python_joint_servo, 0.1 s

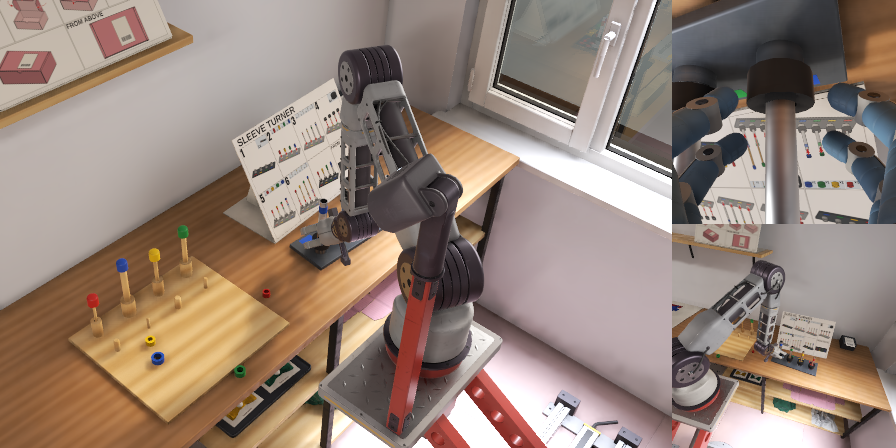R joints 29 54 134 -4 -53 -90, 719 -241 71, 64 -29 -71, 42 91 1, 58, tips 18 -37 147, 18 37 147, -18 36 146, -18 -35 146. Torso joints 474. Base. Camera -217 962 1425, 45 -61 -65, -77 -64 6
arm.servo_j([0.499, 0.950, 2.342, -0.066, -0.929, -1.575])
arm.gripper.move(0.058)
arm.move_thumb(0.018, -0.037, 0.147)
arm.move_index(0.018, 0.037, 0.147)
arm.move_middle(-0.018, 0.036, 0.146)
arm.move_ring(-0.018, -0.035, 0.146)
torso.move(0.474)
base.move(0.000, 0.000, 0.000)

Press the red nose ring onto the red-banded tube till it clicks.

arm.servo_j([0.496, 0.870, 2.446, -0.061, -0.947, -1.577])
arm.gripper.move(0.057)
arm.move_thumb(0.018, -0.036, 0.146)
arm.move_index(0.018, 0.036, 0.147)
